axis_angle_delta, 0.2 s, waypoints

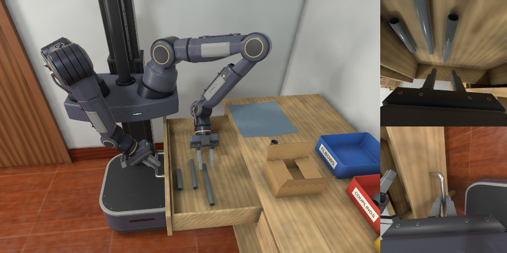R 295 122 678, -1 64 -77, 1 -77 -64, 12. L 362 321 721, 74 1 -67, -1 100 -1, 35. Camera 991 191 1427, -78 8 -62, 10 99 0

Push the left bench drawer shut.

right position: 0.2 1.8 -0.1; rotation: 0.63 -0.43 -0.65 0.4; gripper: 0.0
left position: 2.0 0.1 5.0; rotation: -0.15 -0.78 -0.60 0.1
